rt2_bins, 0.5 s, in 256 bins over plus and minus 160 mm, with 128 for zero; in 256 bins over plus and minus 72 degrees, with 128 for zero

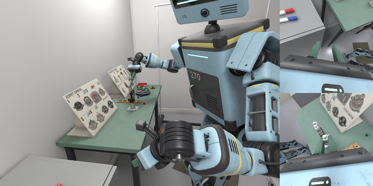R 376 -525 1042, 49 50 -71, 70 -72 -2, 14. L 517 300 973, 32 -63 -71, -89 -45 0, 41. Base. Camera 604 722 1354, -22 -92 -33, -97 25 -7

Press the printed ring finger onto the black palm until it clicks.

0 103 166 129 133 120 156 254 128 128 128 128 128 128 160 128 128 128
